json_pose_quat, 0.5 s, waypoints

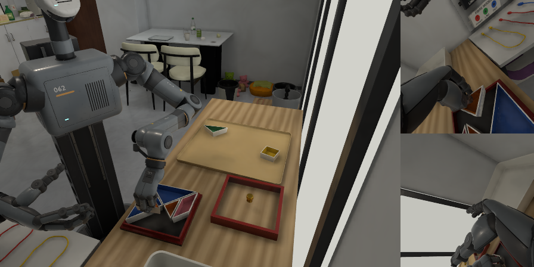R 551 -195 373, 4 98 17, 92 3 -39, 96, tips 17 -13 122, 29 106 123, 6 107 125, -18 107 121. L 472 4 108, -2 0 -100, -51 86 1, 0, tips 17 -40 123, 24 -53 124, 6 -53 123, -14 -42 57. Base. Camera 1044 -255 766, -64 56 -54, 67 74 -2
{"right": {"position": [0.551, -0.195, 0.373], "rotation": [0.629, -0.544, -0.342, -0.437], "gripper": 0.096, "thumb": [0.017, -0.013, 0.122], "index": [0.029, 0.106, 0.123], "middle": [0.006, 0.107, 0.125], "ring": [-0.018, 0.107, 0.121]}, "left": {"position": [0.472, 0.004, 0.108], "rotation": [0.007, 0.264, -0.964, -0.003], "gripper": 0.000, "thumb": [0.017, -0.040, 0.123], "index": [0.024, -0.053, 0.124], "middle": [0.006, -0.053, 0.123], "ring": [-0.014, -0.042, 0.057]}, "base": [0.000, 0.000, 0.000]}

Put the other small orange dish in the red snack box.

{"left": {"position": [0.465, -0.023, 0.088], "rotation": [0.005, 0.252, -0.968, 0.001], "thumb": [0.023, -0.075, 0.103], "index": [0.022, -0.033, 0.114], "middle": [0.006, -0.036, 0.114], "ring": [-0.013, -0.042, 0.057]}}
